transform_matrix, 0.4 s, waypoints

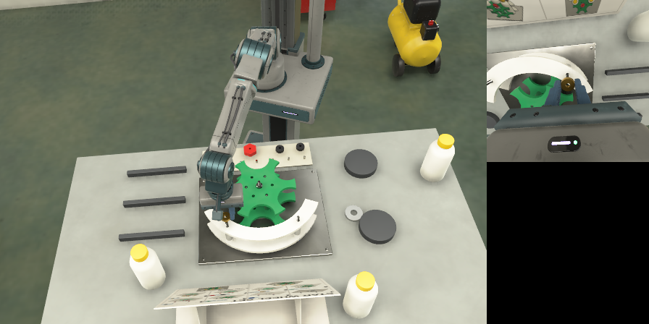R 723 107 160, 0 0 -100, 39 -92 0, 27. Base. Camera 1307 450 1259, -56 -26 -79, -34 94 -7
matrix: 0.921 0.390 0.000 0.723 0.390 -0.921 -0.001 0.107 -0.001 0.001 -1.000 0.160; gripper: 0.027
base: 0.000 0.000 0.000

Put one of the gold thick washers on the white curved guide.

matrix: 0.921 0.390 0.000 0.723 0.390 -0.921 -0.001 0.106 -0.001 0.001 -1.000 0.139; gripper: 0.000
